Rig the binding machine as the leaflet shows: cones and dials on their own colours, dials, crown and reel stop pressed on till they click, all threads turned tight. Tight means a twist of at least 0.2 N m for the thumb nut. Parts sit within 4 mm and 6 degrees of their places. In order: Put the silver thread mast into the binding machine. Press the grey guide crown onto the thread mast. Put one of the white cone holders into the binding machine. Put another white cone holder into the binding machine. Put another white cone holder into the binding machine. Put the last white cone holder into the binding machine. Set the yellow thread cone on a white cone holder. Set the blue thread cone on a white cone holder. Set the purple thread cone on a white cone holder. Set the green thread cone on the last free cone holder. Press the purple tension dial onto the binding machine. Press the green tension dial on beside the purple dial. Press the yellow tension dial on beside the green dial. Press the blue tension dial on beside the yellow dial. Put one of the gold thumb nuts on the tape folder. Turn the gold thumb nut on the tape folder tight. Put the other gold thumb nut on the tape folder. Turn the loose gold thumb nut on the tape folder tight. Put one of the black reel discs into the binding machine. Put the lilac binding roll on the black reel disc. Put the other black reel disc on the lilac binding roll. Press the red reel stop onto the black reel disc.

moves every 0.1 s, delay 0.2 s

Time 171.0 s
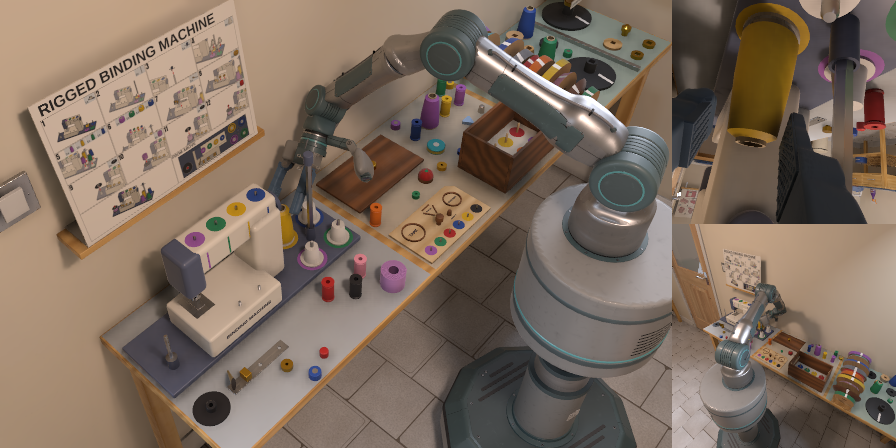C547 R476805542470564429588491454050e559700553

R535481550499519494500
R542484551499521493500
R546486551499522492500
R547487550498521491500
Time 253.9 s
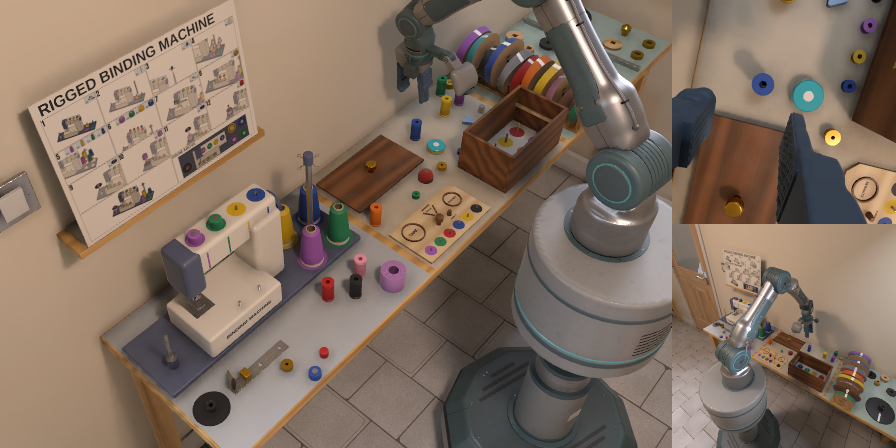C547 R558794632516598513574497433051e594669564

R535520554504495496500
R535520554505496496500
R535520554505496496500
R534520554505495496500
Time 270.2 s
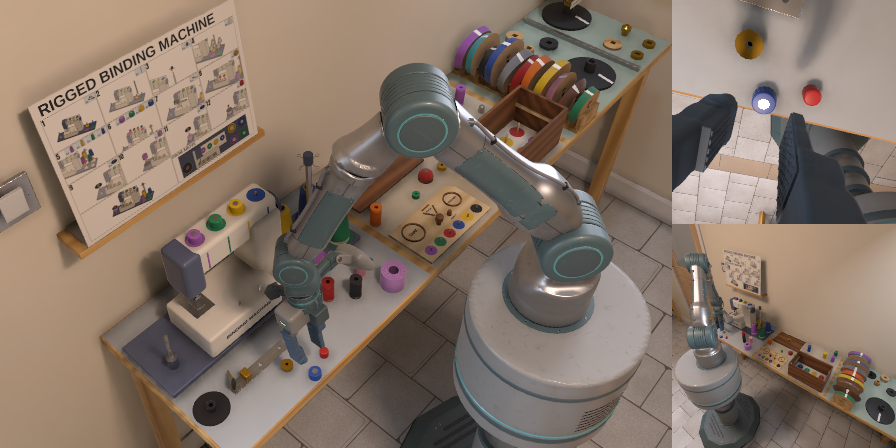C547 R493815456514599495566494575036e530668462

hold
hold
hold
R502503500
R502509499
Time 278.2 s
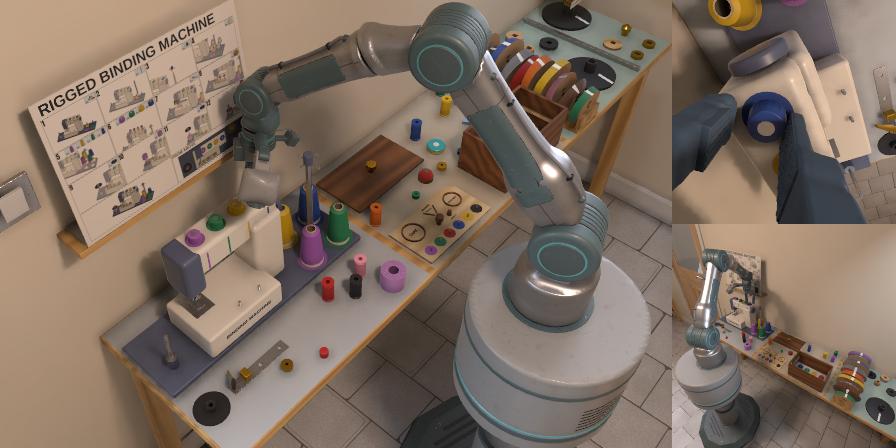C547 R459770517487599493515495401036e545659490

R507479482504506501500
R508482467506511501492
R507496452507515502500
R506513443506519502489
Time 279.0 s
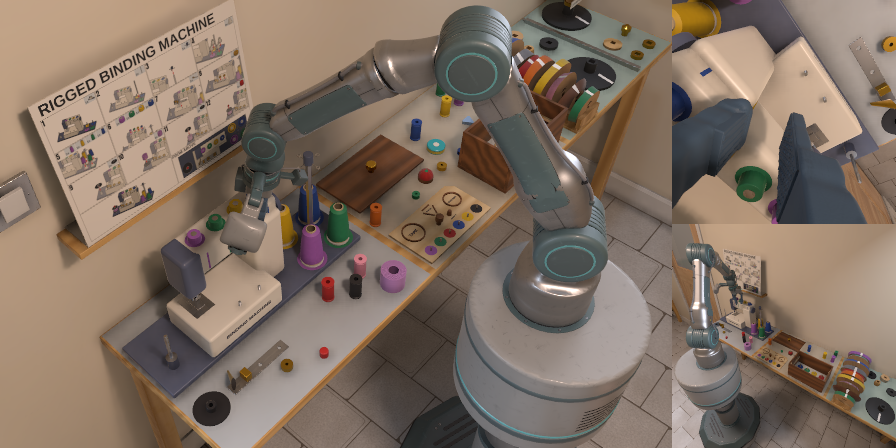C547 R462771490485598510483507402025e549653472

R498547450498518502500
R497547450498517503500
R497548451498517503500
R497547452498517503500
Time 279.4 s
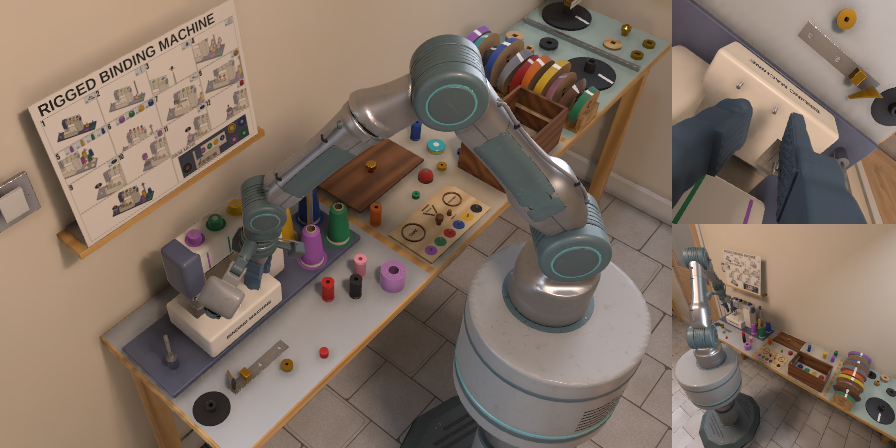C547 R461788472485598512462506408025e540659465

R497543456498515502500
R498536462498513502500
R499525474499509502500
R500514484499506502500
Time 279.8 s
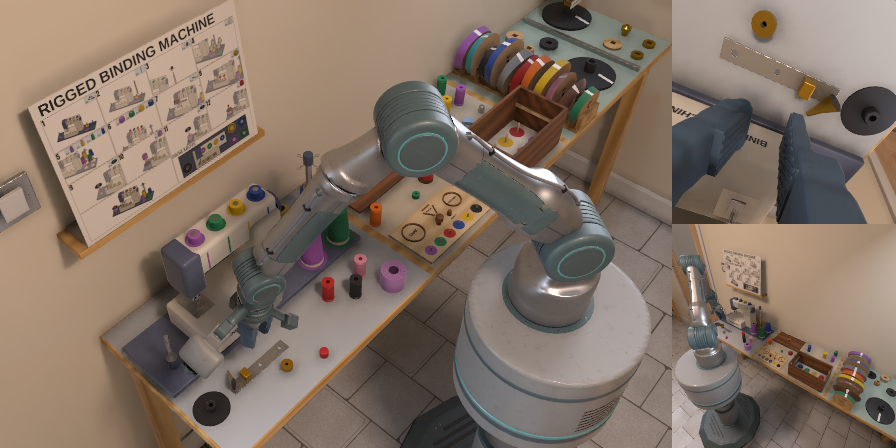C547 R459809451486598514439503421025e527673451

R500505493
hold
hold
hold
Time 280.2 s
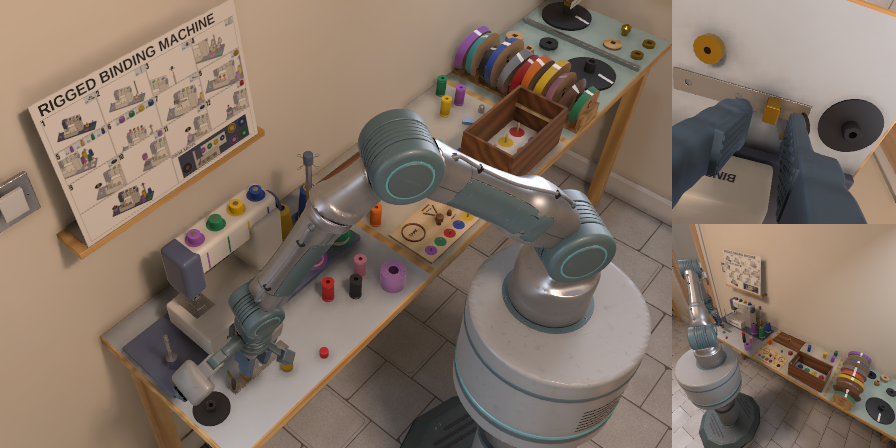C547 R458815445485598515433501426025e525677448

hold
R501499500
R501503500
R500509501
R498517502
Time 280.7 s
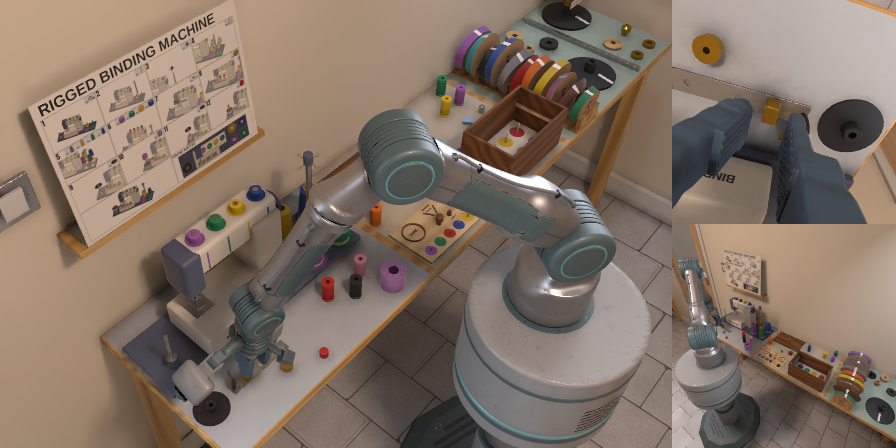C547 R458816445485598514433501425025e525676448

R497523503
R497526504
R498524504
R498518503500500500500
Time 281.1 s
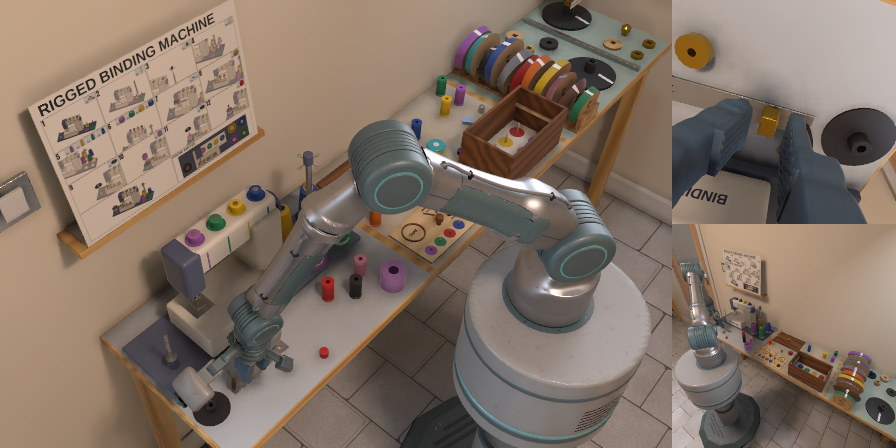C547 R457824446485598514433501425025e522681448

R499512502
R501505501
R502501501
R503498501
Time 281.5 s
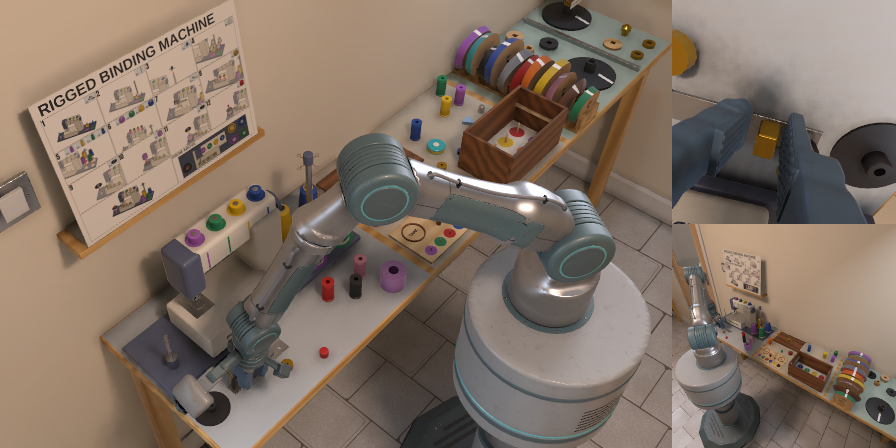C547 R456831447486598514433501425025e517688448

hold
R501498500
R501499500500500500483
hold
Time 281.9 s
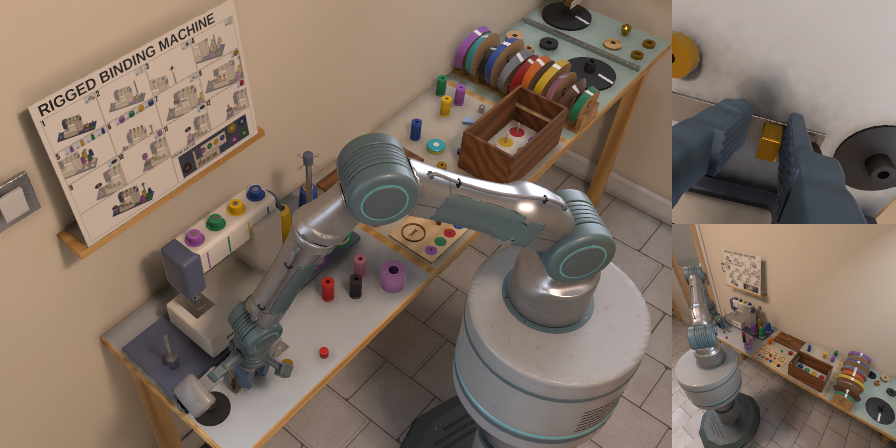C547 R456831447485598514433501425025e517688448

hold
hold
hold
hold
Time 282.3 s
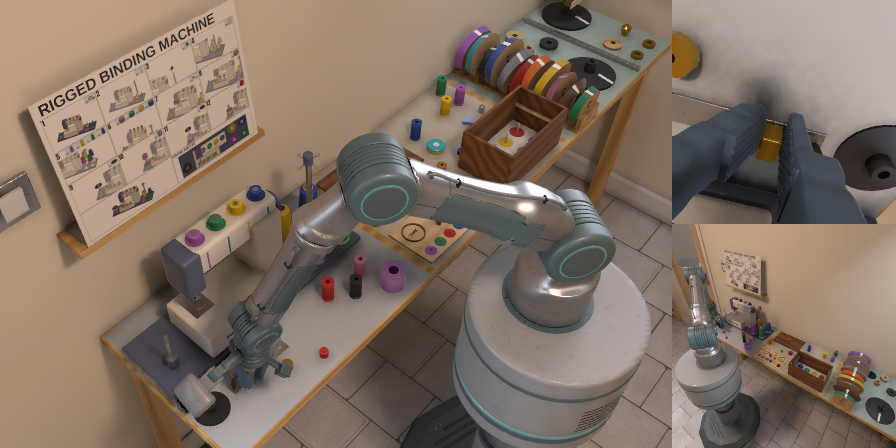C547 R456831448485598514433501425015e517688448

R501491500
R501481501
R502464504501500501500
R503452511502500500500
R497445522502500500500
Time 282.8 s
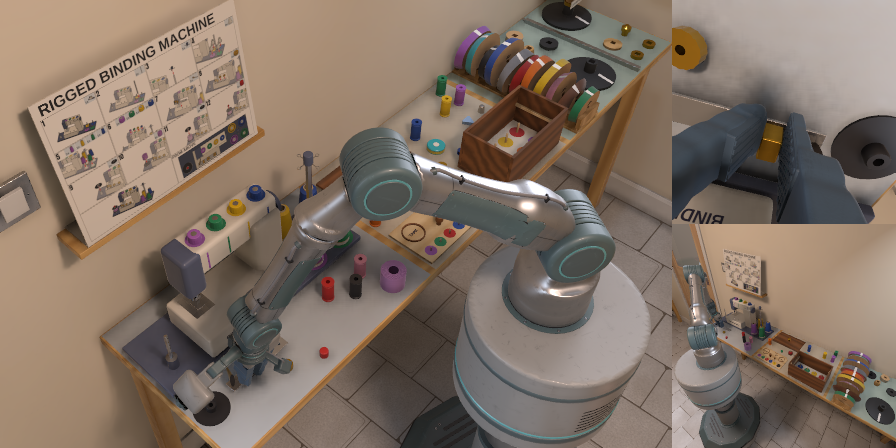C547 R456827448485598514433501425015e519686449

R489449533502501499500
R481463541
R476478542500500499500
R480490533498499500500
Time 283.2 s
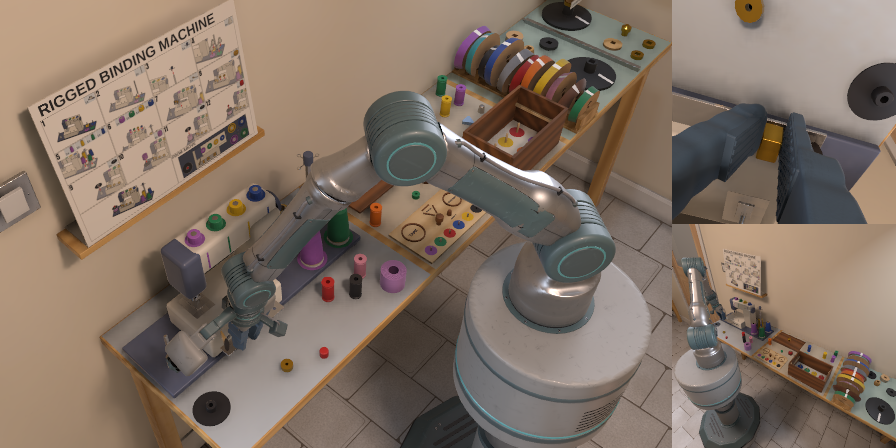C547 R452805460486598517433503426015e527673457

R487496521498499501500
R495498509
hold
hold
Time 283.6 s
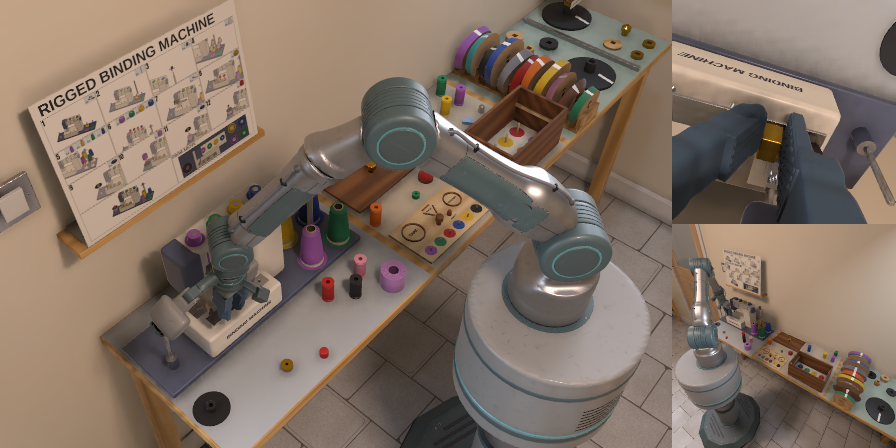C547 R446803470486598514434501425015e525674463

hold
R501502500500500499500
R501506500499500499500
R501510499499500499500
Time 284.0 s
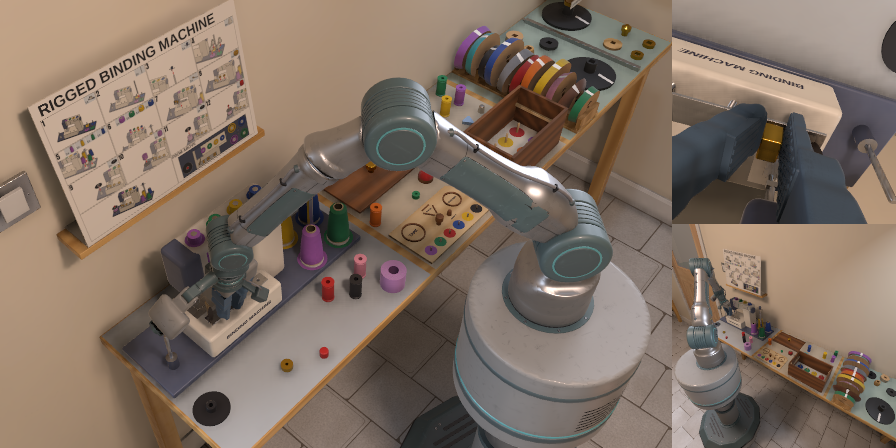C547 R446803470486598514434501425015e525675463

R501511499
R501511499
R501509500
R501505500
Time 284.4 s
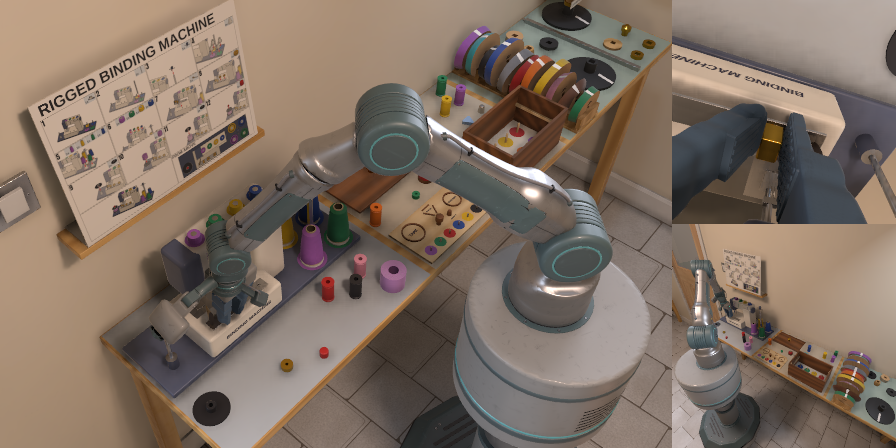C547 R446809470487598513434501425015e522678463

hold
hold
R502500500500500499510
hold
hold
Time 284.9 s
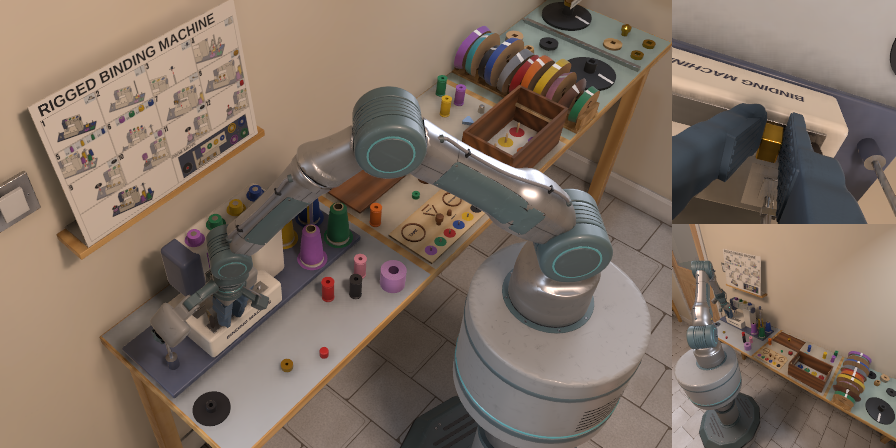C547 R446810470486598513434501425015e522678463

hold
R501495498
R502490496500501500500
R505486494500503501500
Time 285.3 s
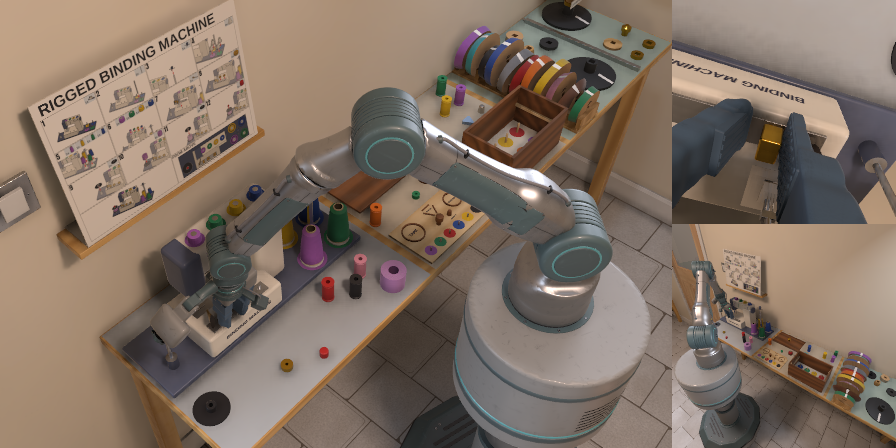C547 R446811470487598513434501425025e521679464

R511485492500505501500
R519488488499510500506
R528496484498518500500
R536507482498525500510
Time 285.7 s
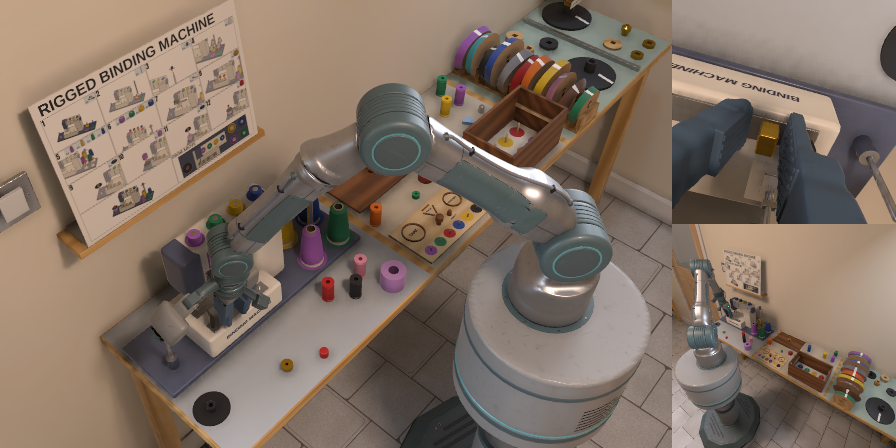C547 R447806468487598514431501428025e524675462

R542517480498530500500
R541521481498530499500
R535520483498527499500
R527515488498521499500
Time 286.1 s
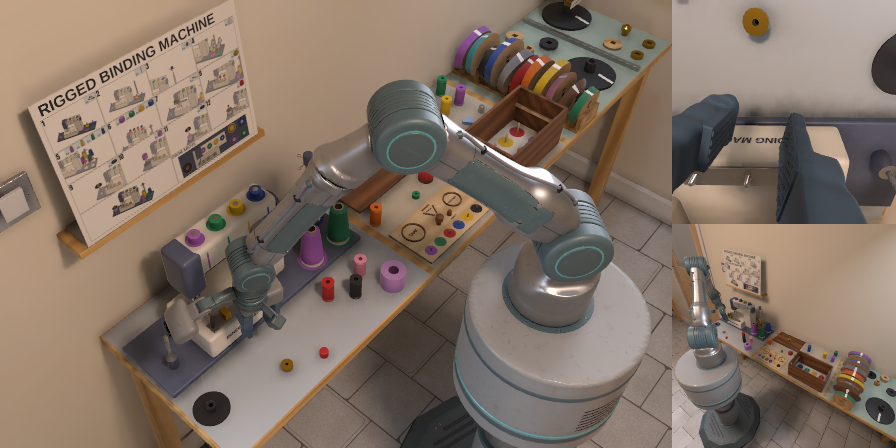C547 R463810460492599515409499459035e528672457

R518510492499513500500
R510505496499507500500
R505501498
hold
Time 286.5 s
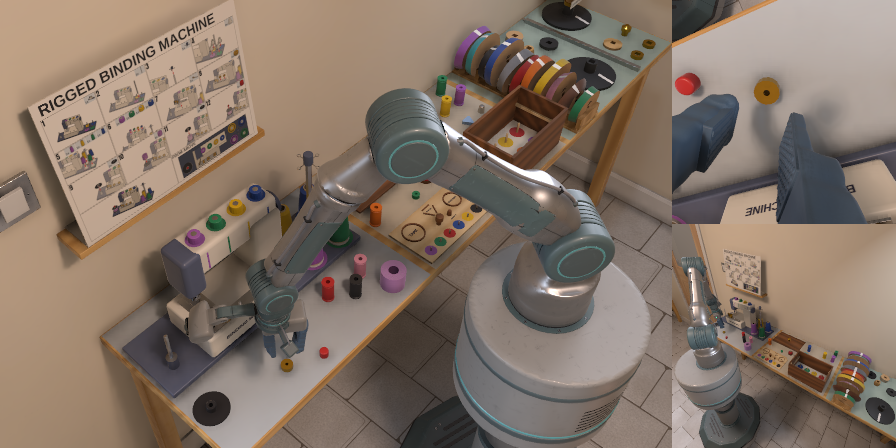C547 R472816456496599514402499483035e527672454

hold
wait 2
R501504501
R501509501
R500518502
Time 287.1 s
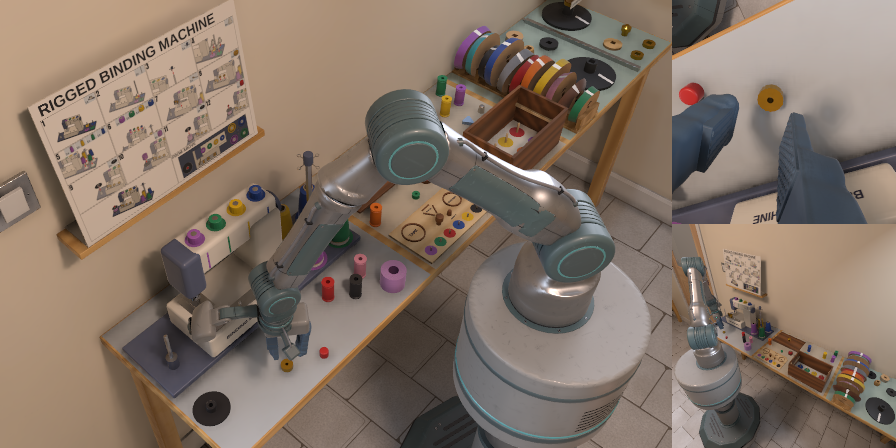C547 R473816455497599514401499485035e527673454

R500523503
R500526504
R500523503
R501518502
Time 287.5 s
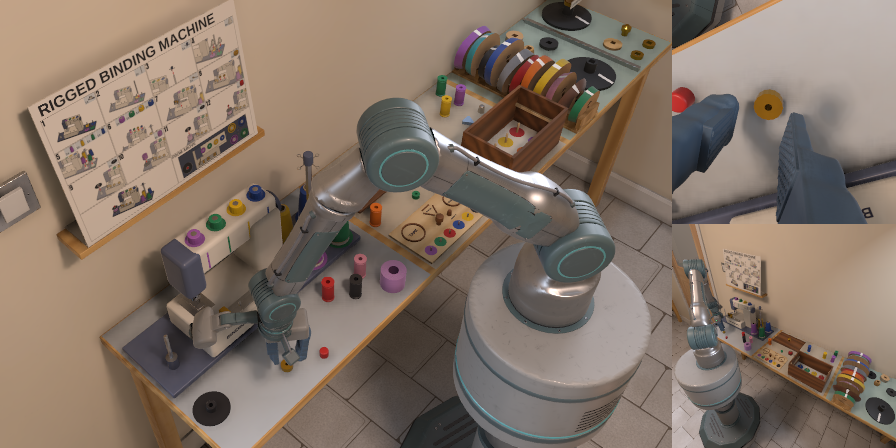C547 R473823456497599514401499485035e523677454

R501512501
R502506501
R503502501
R503499500
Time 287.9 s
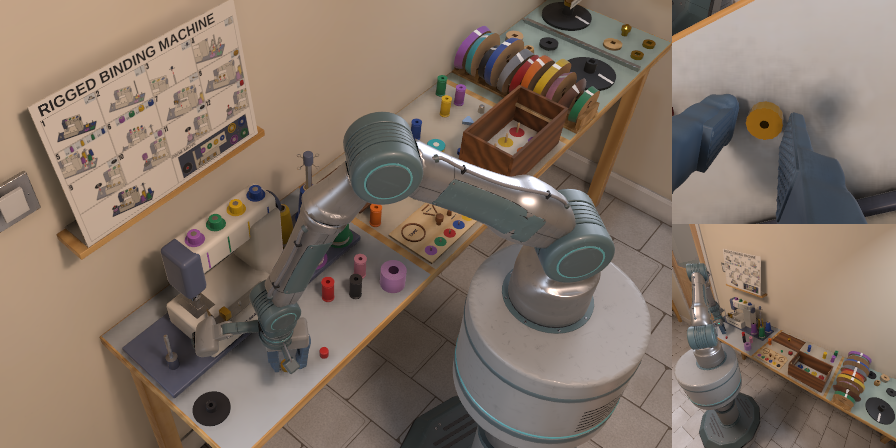C547 R472832457497599514401499485035e519684454

hold
hold
R501499500500500500481
hold
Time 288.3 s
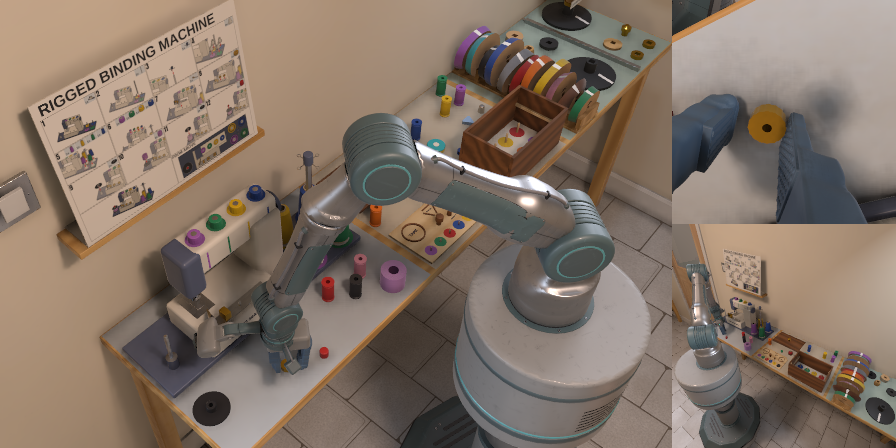C547 R473832458497599514401499485035e519684454

hold
hold
hold
hold
hold
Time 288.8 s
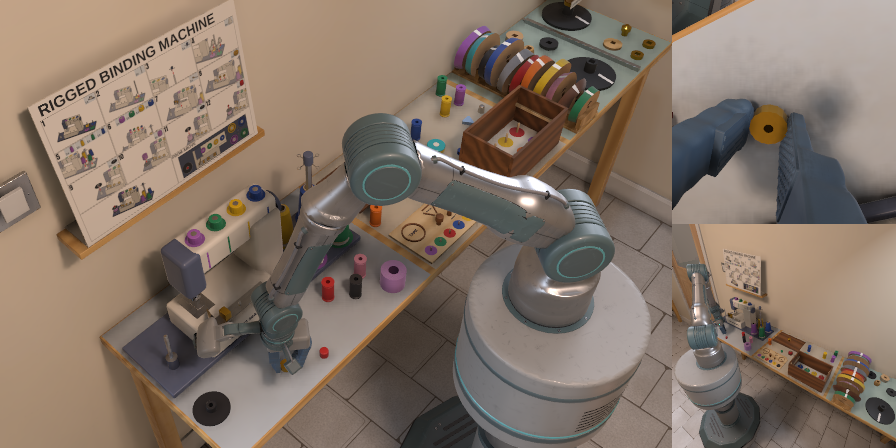C547 R473832458497599514401499485024e519684454

hold
R501492500
R500484501501499500500
R497472506501494500500
R492463512500489500500
R484457521500482500500
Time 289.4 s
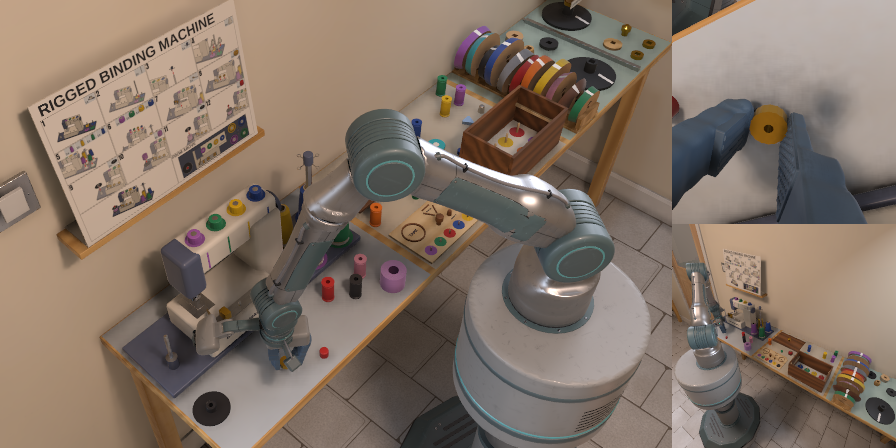C547 R473829458497599514401499484024e520682455

R477456529500476499500
R471459533500471499500
R467466533500471499500
R466477527500474500500
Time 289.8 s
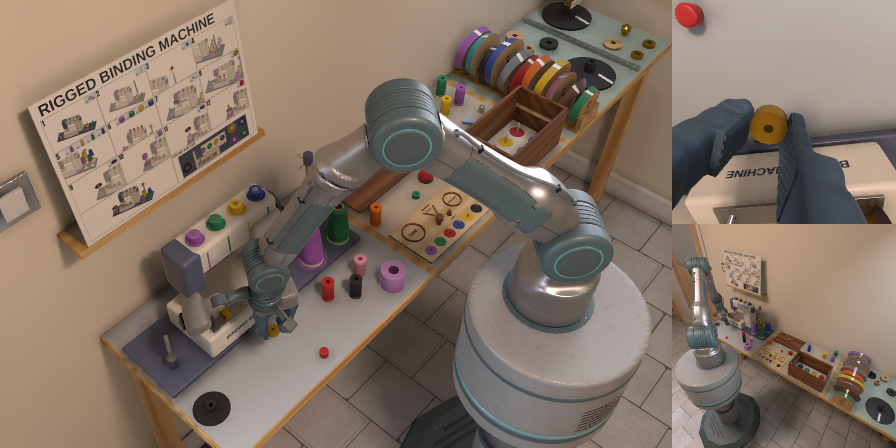C547 R465812467494599512410500456024e526673461

R468488521500479501500
R476496513500486501500
R486498508500491501500
R494499503
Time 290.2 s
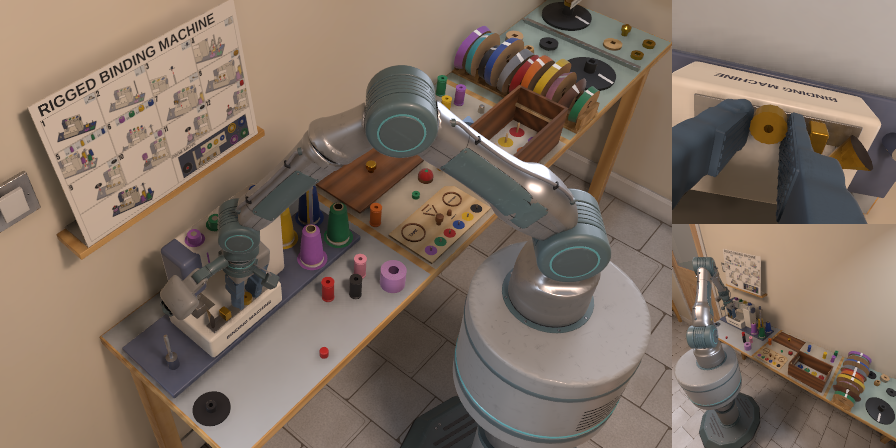C547 R451804478491599509430500429024e526673469

R499498501
hold
hold
R502503500499500500500
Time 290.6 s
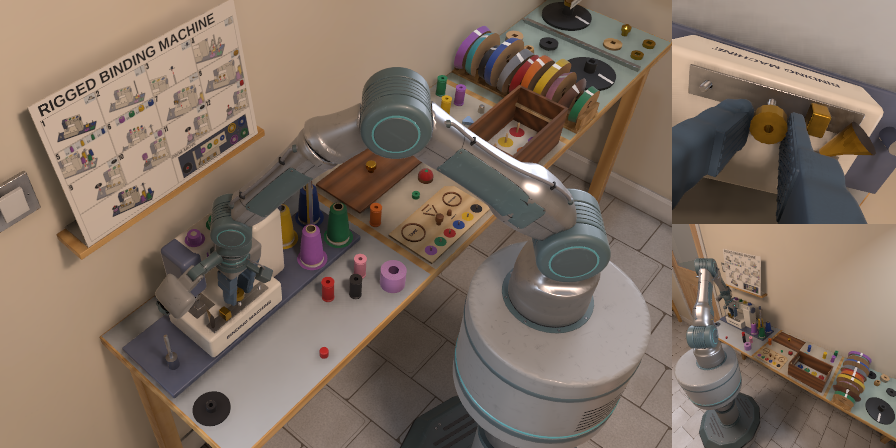C547 R448804480490599508434499425024e525675470

R502509500
R502512500499500499500
R501511500
hold
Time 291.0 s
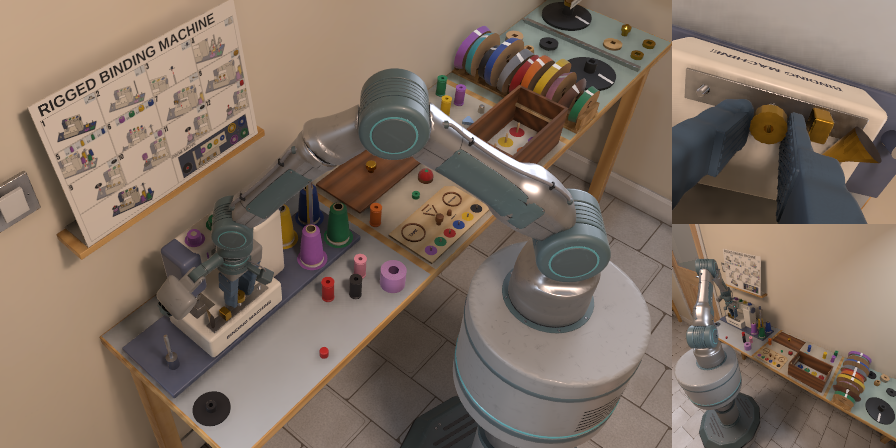C547 R449807480490599507434499425024e524676471

hold
R502498499
hold
R502498499500500500511
hold
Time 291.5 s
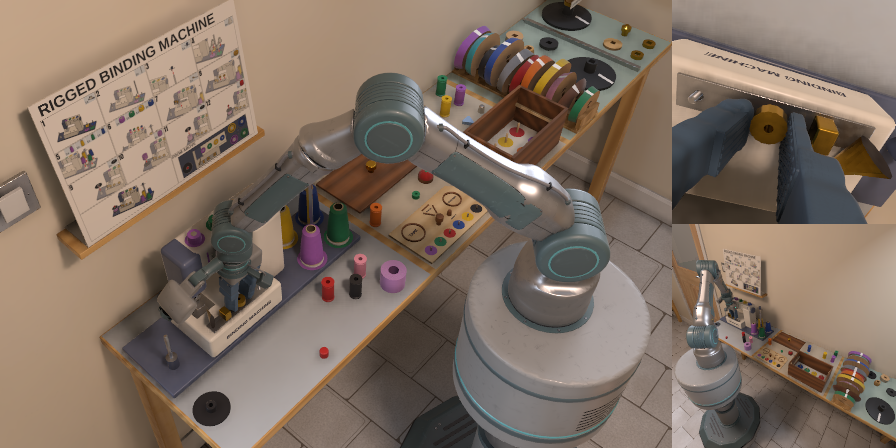C547 R449810480490599507434499425024e522678471

hold
hold
R501498500
R501493499500499501500
R502486497501497501500
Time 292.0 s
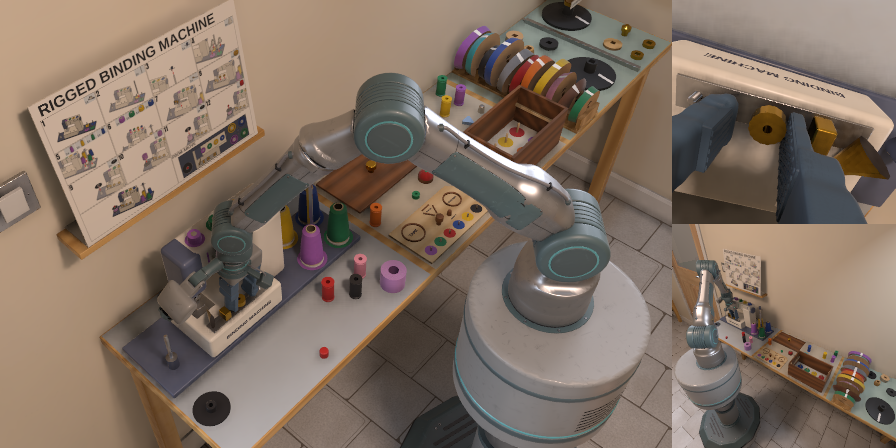C547 R449809479491599507434499425036e522678471

R505480495502490501500
R508478494504482500500
R511482495504472499500
R512488496505465498497
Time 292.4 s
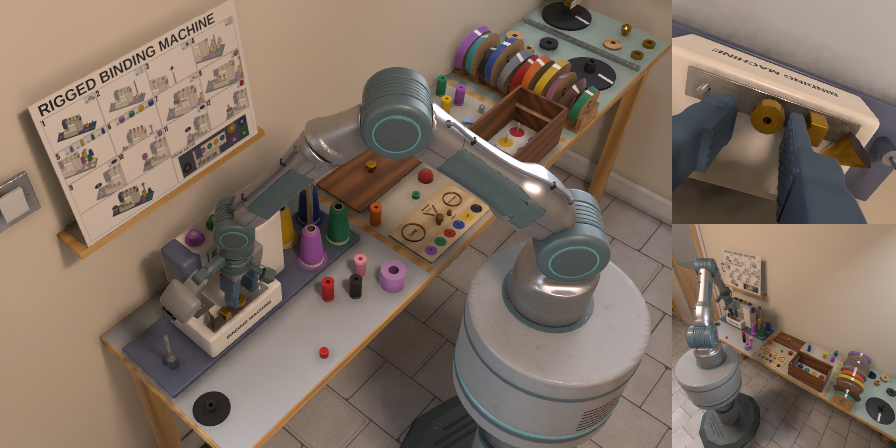C547 R450804478489599508441500419036e525674470

R512495498504463498500
R511498498504462497500
R510501499504462496500
R509503500504462496500
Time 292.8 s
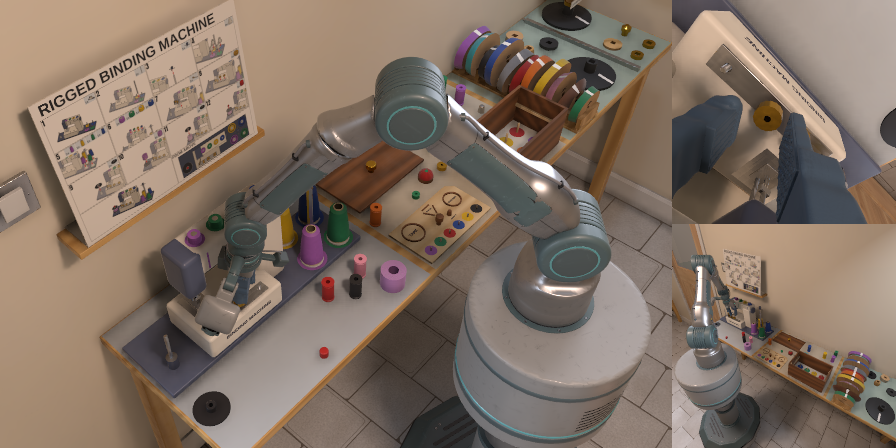C547 R454800477487599508487506401033e530669469

R508508501504462495500
R506511503503463495500
R502515505502466494500
R499517507502470494500
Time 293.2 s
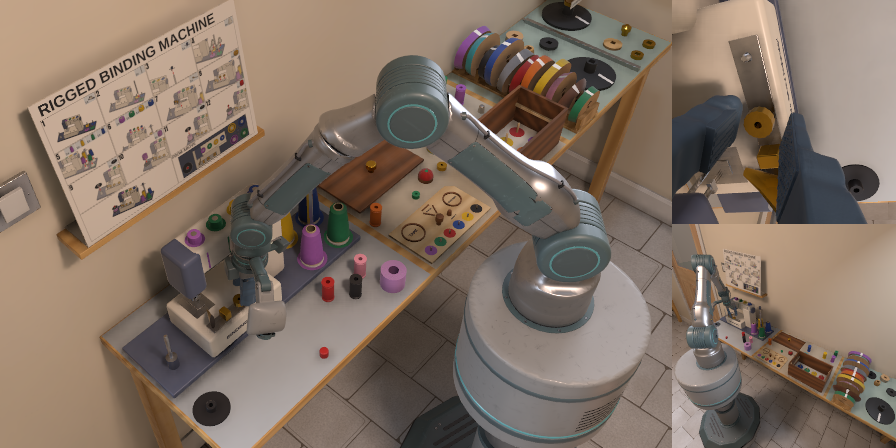C547 R457804477490599506547510412033e529670470

R498516505501478495500
R499510503500486497500
R500504502500493499500
hold
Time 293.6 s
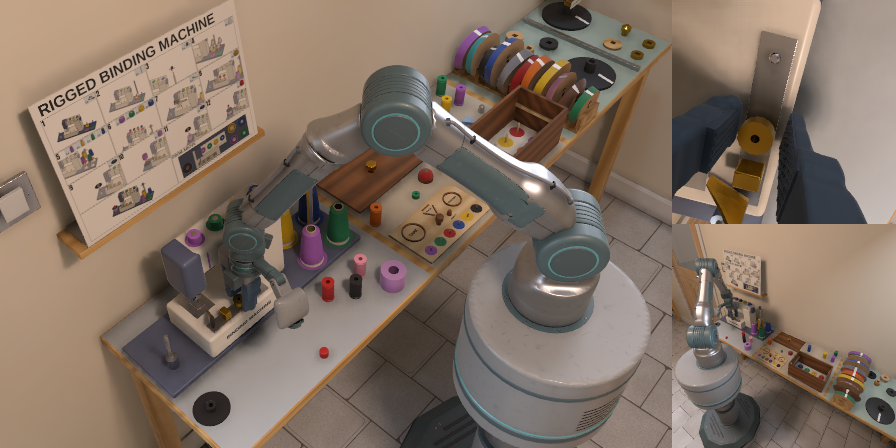C547 R456810479495600505574507433033e524675472

hold
hold
R504499504500501500495
R505499509
R503499510500500500500
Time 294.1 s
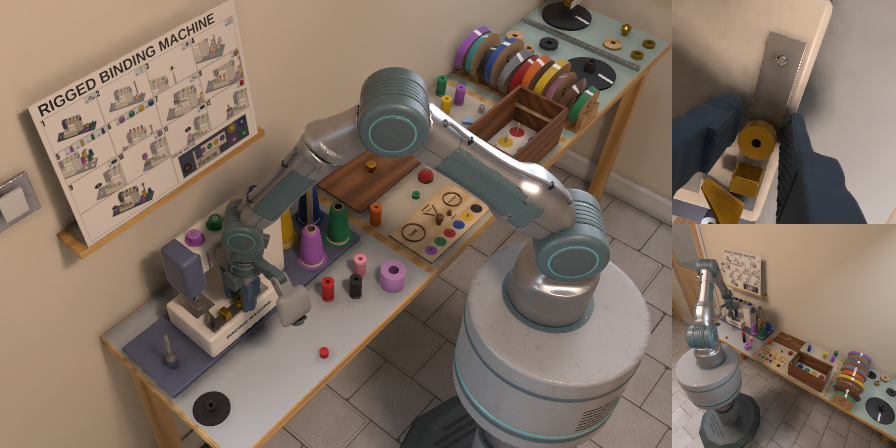C547 R456811480495600505575507434033e524676472

R497499504
R488499490
R480499480
R485498480
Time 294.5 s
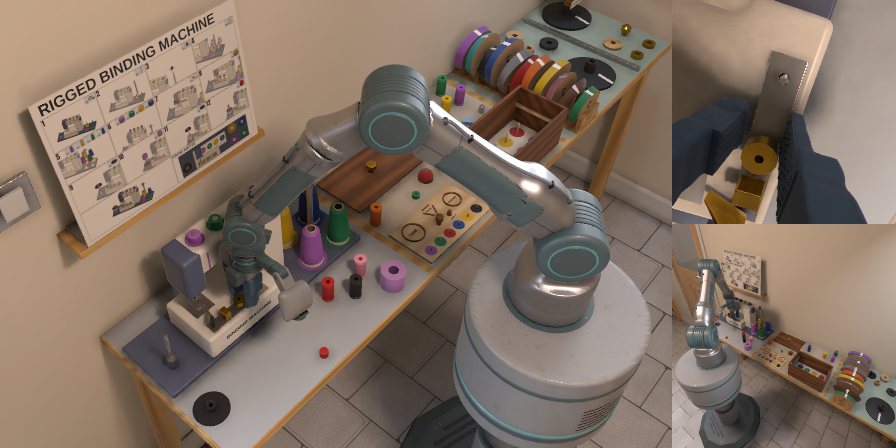C547 R457811482496600504575506434028e524676473

R499498489
R515498506
R522498518
R515498519
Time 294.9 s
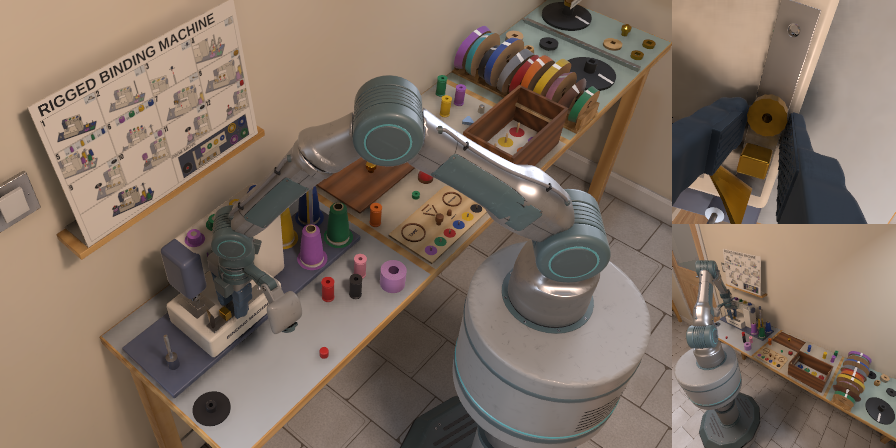C547 R453811476495600505575507434029e522678470

R502498510
R487499493
R480499481
R485499480
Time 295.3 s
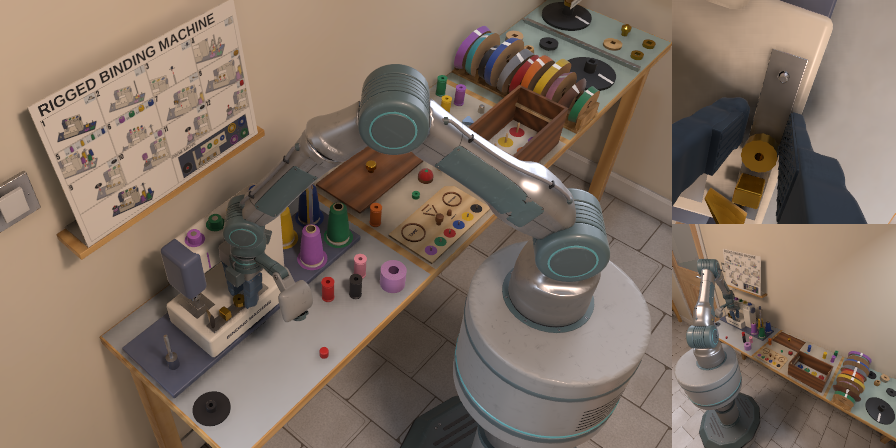C547 R457811482496600504575506434028e524676473

R500499489
R515498506
R523498519
R516498520
